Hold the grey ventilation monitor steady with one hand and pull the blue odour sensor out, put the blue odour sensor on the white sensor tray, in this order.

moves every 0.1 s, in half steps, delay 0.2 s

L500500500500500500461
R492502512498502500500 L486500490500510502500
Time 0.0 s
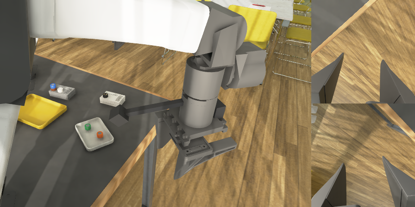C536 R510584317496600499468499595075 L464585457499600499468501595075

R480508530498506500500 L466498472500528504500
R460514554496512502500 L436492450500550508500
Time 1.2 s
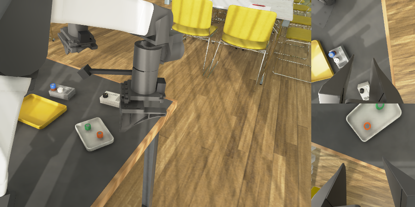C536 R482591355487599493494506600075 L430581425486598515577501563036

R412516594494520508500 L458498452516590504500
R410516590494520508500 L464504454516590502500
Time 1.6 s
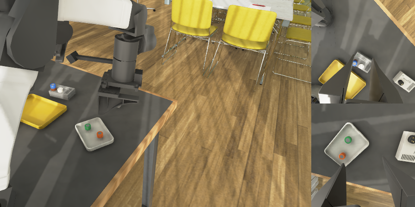C536 R467593373482598493507509599075 L421581414496596529599500511036

R408516588494522510500 L492518462514590494500
R408514584494522510500 L496518470512582492500
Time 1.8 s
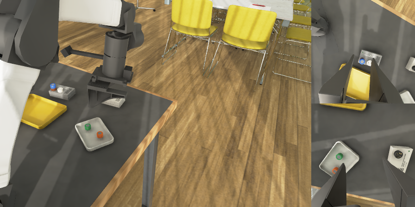C536 R459594381480598492513510599075 L419582410506594534598500483036

R406516582494518510500 L500518478510572492500
R410518574496512508500 L504516486506558492500
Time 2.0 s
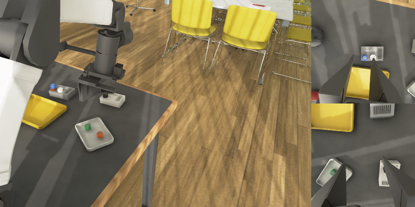C536 R451596389477597493520512597075 L418584406517592534590500456036

R418520560 L506514492504544494500
R434518542 L504510496502526496500
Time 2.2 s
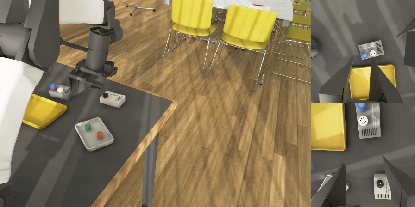C536 R443596397474596493525513596075 L418586404526591532578500437036

R448516530 L504504498502514498500
R464514516 L502502498
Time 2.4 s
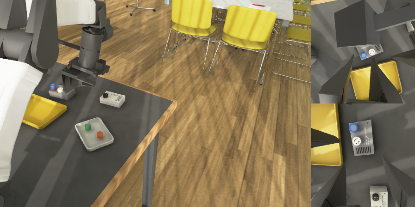C536 R436598402473596494526514595075 L418587404531590530570500428036

R478510508
hold
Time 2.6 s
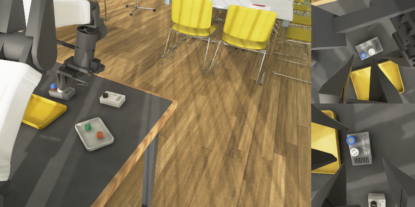C536 R433598404473596494526514595075 L418587403532590530568500427036

R492508502
hold
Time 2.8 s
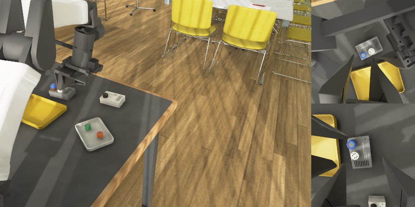C536 R431599405473596494526514595075 L418587403532590530568500426036

hold
R496510498496504504500 L502506500500502496500
R502510496496508506500 L500516500500500496500
R502520490492510508500 L500526500498498494500
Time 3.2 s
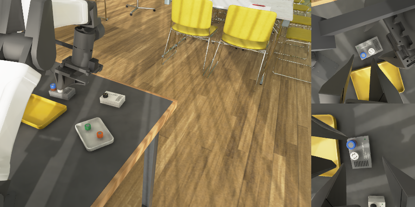C536 R431599405473596494526513596075 L418587403532590530568500426036

R502532486486512508500 L500536500496496492500
R502534490488510506500 L500542502496496490500
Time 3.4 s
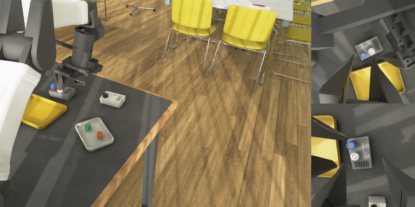C536 R432599405472596494528514595075 L418588403532590529567500426036

R500534496492508504496 L502544504496496488500
R498534496 L504540504
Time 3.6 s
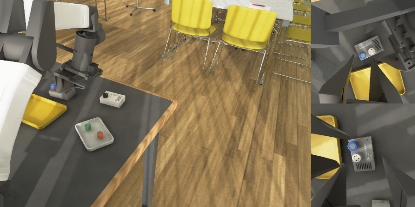C536 R431602404470595491530519594075 L418591403534590528568497427036

R498532496496502502492 L506534506
R498528496 L506526506
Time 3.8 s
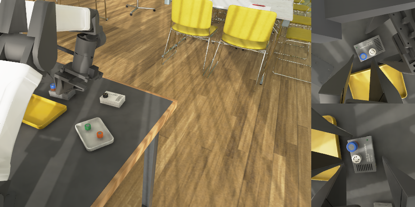C536 R431603404469594490531520593071 L418595403536589527569494428036

R498522498 L506520506
R498520498 L504514506
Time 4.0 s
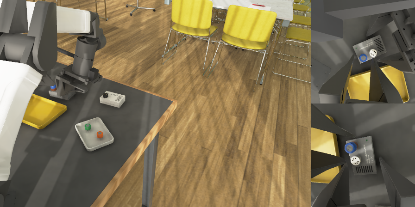C536 R431605404469594490532520593063 L418598404537589527570492429036

hold
hold
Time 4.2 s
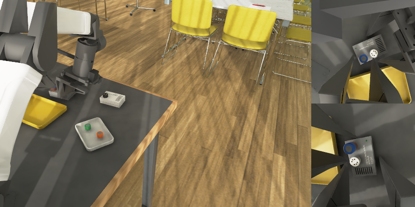C536 R430606404469594490532520593063 L418600404537589526570492429036

R498514496496502502472
hold
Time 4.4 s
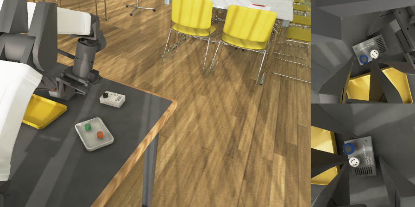C536 R431606404469594490532520593063 L418601404537589526570492429036

hold
hold
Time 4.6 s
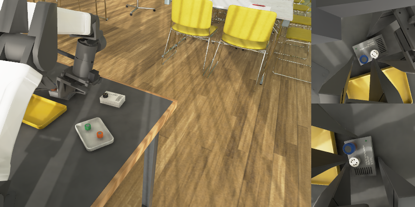C536 R431606404469594490532520593047 L418601404537589526570492429036

hold
R504526494494500498500
R512544490490500492500
R514550488488500490500
R516550486
R514550486
hold
L504502504502500498486
R522564484486500486500 L504502502
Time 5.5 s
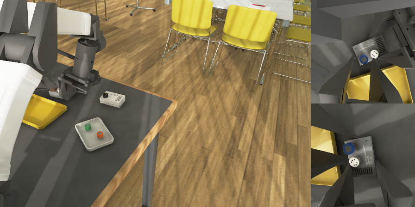C536 R431607404469595490532520593045 L418601404537589526570492429036

R536584478482500478500 L504500498500500500482
R542592476482498476500 L506498496
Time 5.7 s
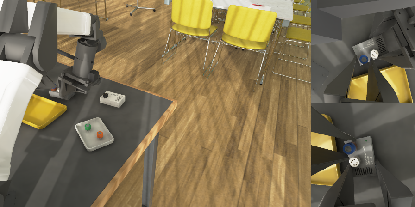C536 R431607404469595490532520593045 L418601404537589526570492429022

R542592474482498476500
R550604472478498470500 L506492498500500498500
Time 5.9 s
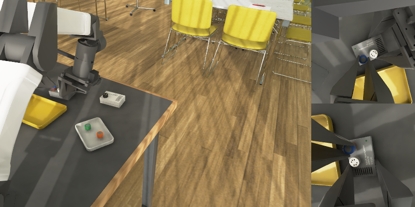C536 R431607404470595490533520592045 L419601404537589526569492429015

R562626468476498464500 L510480500500502494500
R570636466474498458500 L516472500502502490500
R572642464472498458500 L518464500502504488500
R574644464472498456500 L522456498502504484500
L524448500504504482500
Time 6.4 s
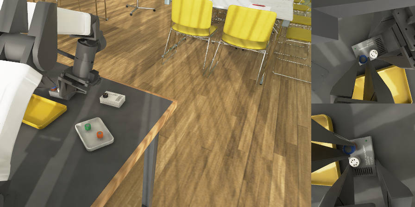C536 R432608404470595490533520592045 L419600404537589527569492428015

L528444500504506480500
L532440500504506476500
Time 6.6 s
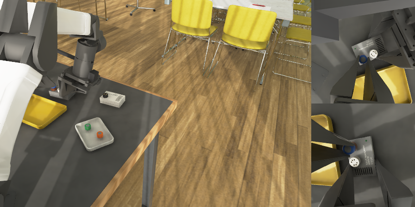C536 R431608404470595490533520592045 L419600404538589526569492428015

L530452500504506478500
L516474504
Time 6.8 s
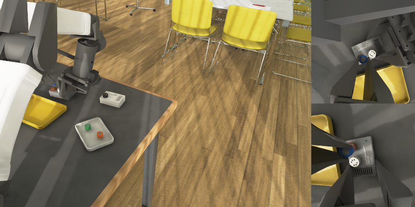C536 R432608404470595490533520592045 L420596404541587526568490427015

hold
hold
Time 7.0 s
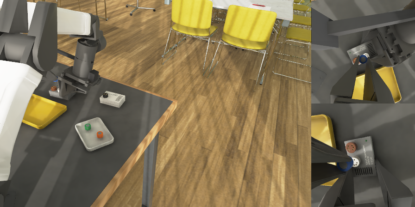C536 R432608404470595490533520592045 L422593404546585527567487427015

R568632466474498460500
R536570480486498478500
R506510492496498498524
R500498496498500500500
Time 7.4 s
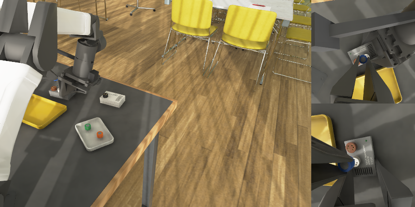C536 R431607404470595490533520592045 L422593404546585527567488427015

R504500498500500498500
R510504502
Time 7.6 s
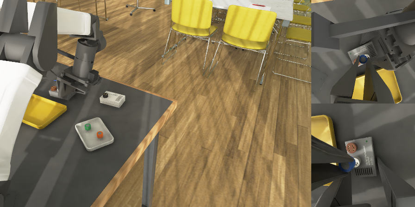C536 R430606403468594490532521592065 L422593404546585527567488427015

R510500502 L506488498
R532484498502500494500 L508478496500500498500
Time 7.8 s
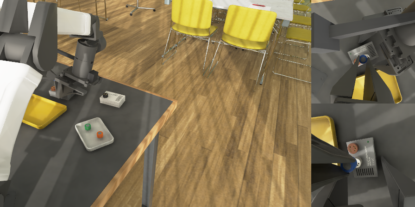C536 R430606403467594490532521592069 L422593404546585527567488427015

R554466492504498492500 L508468494498500500500
R586454474508492488500 L510466486498500500500
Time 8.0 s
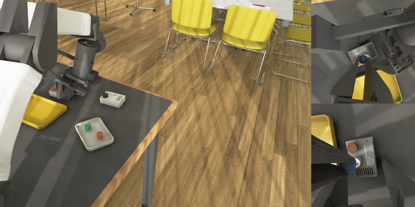C536 R431607403468594490532521592069 L422593404546585528567488426015

R608448452512486484500 L512472484502500502500
R618444436514482482500 L514478480
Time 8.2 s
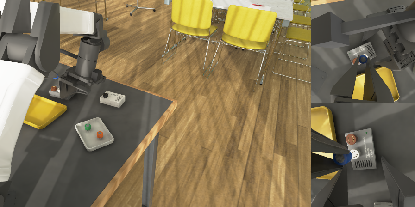C536 R436605402470595489532521593069 L423590403545585527567488427015

R618448426512480482500 L516482474502502504500
R614458420508482486500 L524484462500502504500
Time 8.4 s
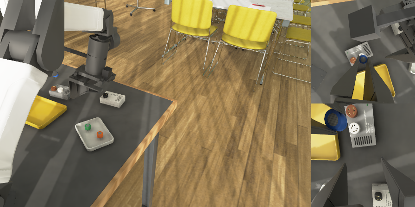C536 R446601397475597491528516595069 L424588402545585527567488427015

R614468412502482488500 L536484446498500504500
R610472408500484490500 L548490426498500506500
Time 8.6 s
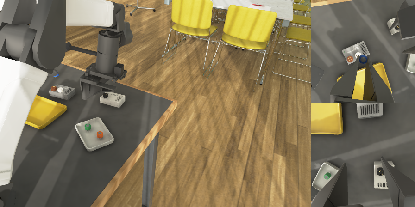C536 R455598392480598493524512596069 L425587400545585527567489426015

R608474402500486492500 L556498410496502506500
R604474396500486494500 L562506400496502506500
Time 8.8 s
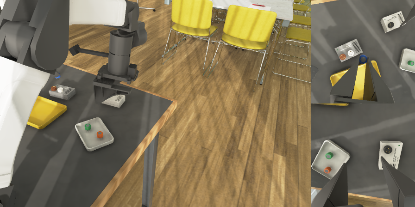C536 R468595382485599492518510598069 L429585394544586527566489426015

R598474392500486494500 L566514398
R590476390500488494500 L568522402498500506500
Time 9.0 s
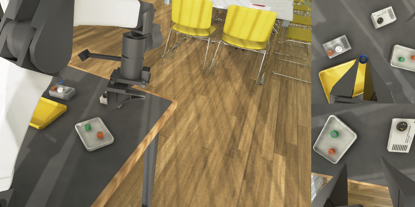C536 R478594373487599492514510599069 L434585385543587526566489426015

R586478388500488496500 L568530408498502506500
R588482388502488494500 L568540412498502506500
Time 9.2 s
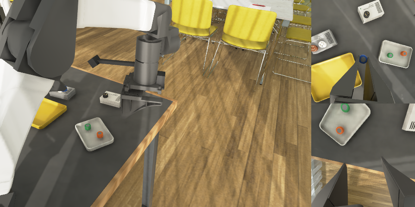C536 R487592364489599491509510599069 L440586376542587525566489426015

R592486384504488492500 L568548414498502506500
R584488382504490492500 L562552426
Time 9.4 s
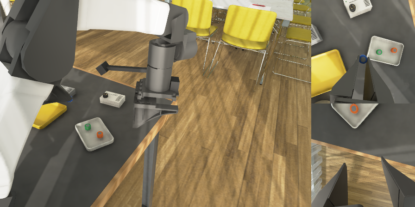C536 R495591354491599491506510599069 L446588368541588524566490425015

R574488384504490492500 L554550442
R560484400504490492500 L542544462500500504500
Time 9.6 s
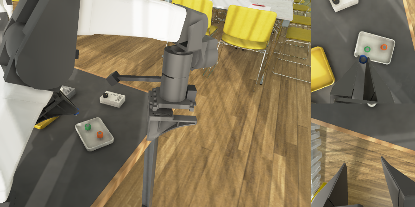C536 R503591343493599492503509600069 L452592360540588524565491425015

R546482420 L530538476
R528484450502496496500 L518526486
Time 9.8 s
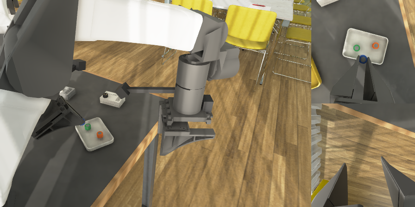C536 R510590333495600493500507600069 L457596355540589524565491425015

hold
R510486492
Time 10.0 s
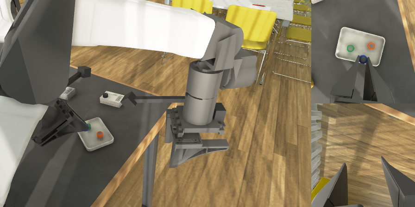C536 R513590326495600493498507600069 L459599354539589524565492425015

hold
L504510496
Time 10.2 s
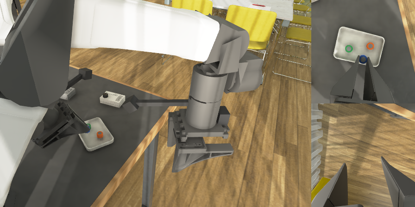C536 R514590325495600493498507600069 L459599353539589524565492425015

L504522502500500502500
L504534508502500504500
L504542510
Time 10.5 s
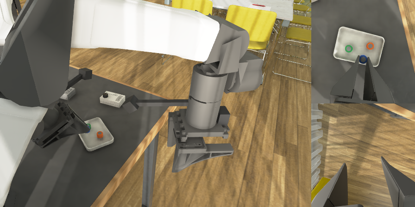C536 R514590325495600493498507600069 L459599353539589524565491425015

L502542508
L502538506
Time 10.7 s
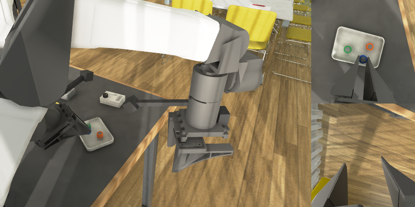C536 R514590325495600493498507600069 L460601354539589524565491425015

L500532506
L500524504
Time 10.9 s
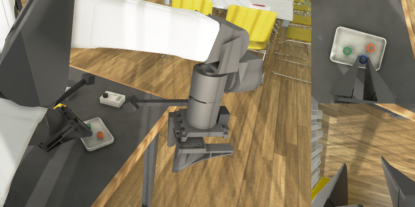C536 R514590325495600493498507600069 L460603354539589524565492425015

hold
hold
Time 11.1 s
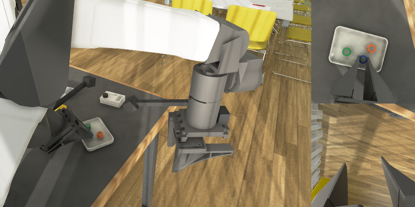C536 R514590325495600493498507600069 L460605354539589524565492425015

L500516504502500504510
hold
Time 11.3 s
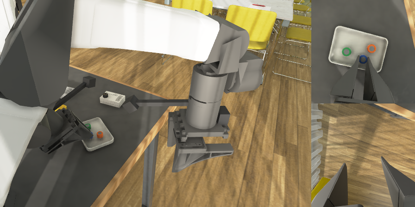C536 R514590325495600493498507600069 L460605354539589524565492425015

hold
hold
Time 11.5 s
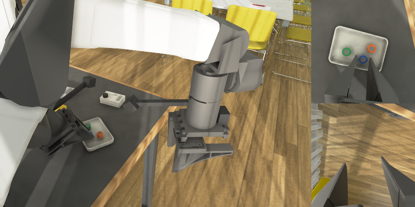C536 R514590325495600493498507600069 L461605354539589524565492425025

L498504500502500502500
L500480496500500500500
L500452494496500500500
L496426492
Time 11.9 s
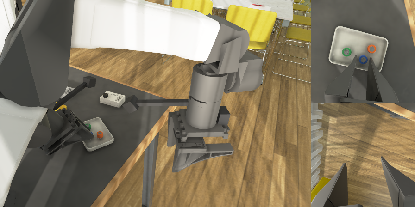C536 R514590325495600493498507600069 L460605354539589525565492425025

L494406492492500502524
L492394492488500504500
